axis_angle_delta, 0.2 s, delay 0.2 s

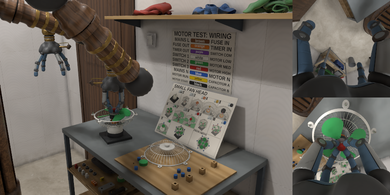R 611 86 166, 0 0 -100, 100 -3 0, 24, tips 0 -22 178, 22 0 178, 0 22 178, -21 -1 179. L 561 562 324, 0 0 -100, 0 -100 0, 195, tips 0 110 179, 110 0 179, 0 -110 179, -110 0 179. Base. Camera -330 -930 634, 73 62 -28, 64 -77 -1

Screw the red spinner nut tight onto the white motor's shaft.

right position: 0.0 0.1 0.1; rotation: 0.00 -0.01 -1.00 50.1; gripper: 0.9; thumb: 0.0 1.0 -0.5; index: -1.4 0.1 -0.7; middle: -0.1 -1.4 -0.8; ring: 1.5 0.1 -0.8
left position: 0.0 0.0 0.0; rotation: 0.57 -0.73 0.38 0.1
base: 0.0 0.0 0.0
